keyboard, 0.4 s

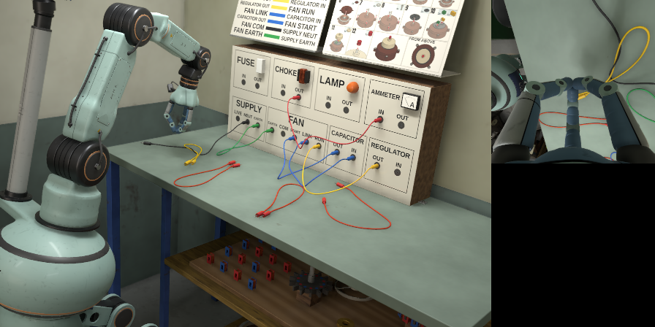R -192 532 1788, -21 98 -2, 96 21 20, 0, tips 0 -9 144, 6 4 144, -7 3 144. Base. Camera 630, 2 34 94, 100 -7 0

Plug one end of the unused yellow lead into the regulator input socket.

> d26 f23 s35 k3 q29 l20 z7 thumb 0 -7 4 index 10 5 4 middle -8 5 5
